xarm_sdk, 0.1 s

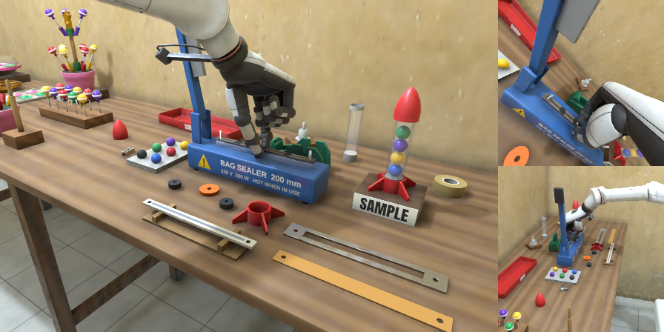R 645 -298 83, -1 -21 -98, 100 -5 0, 0, tips 22 51 177, 23 83 178, 9 63 94, -14 58 84, -30 57 76. Base. Camera 59 -600 344, 79 45 -42, 49 -87 0
arm.set_servo_cartesian([644.9, -297.9, 82.8, -179.9, 12.3, 87.2])
arm.set_gripper_position(1)
arm.move_thumb(21.6, 51.4, 176.7)
arm.move_index(22.8, 83.1, 177.9)
arm.move_middle(9.4, 62.5, 94.1)
arm.move_ring(-13.6, 57.7, 83.8)
arm.move_little(-30.0, 57.0, 76.0)
base.move(0.0, 0.0, 0.0)

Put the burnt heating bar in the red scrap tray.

arm.set_servo_cartesian([645.4, -297.7, 82.9, -179.9, 12.3, 87.3])
arm.set_gripper_position(0)
arm.move_thumb(23.4, 67.4, 171.6)
arm.move_index(24.8, 69.7, 173.5)
arm.move_middle(9.3, 62.2, 92.7)
arm.move_ring(-13.8, 58.0, 83.0)
arm.move_little(-28.2, 54.6, 77.2)
base.move(0.1, -0.1, 0.0)
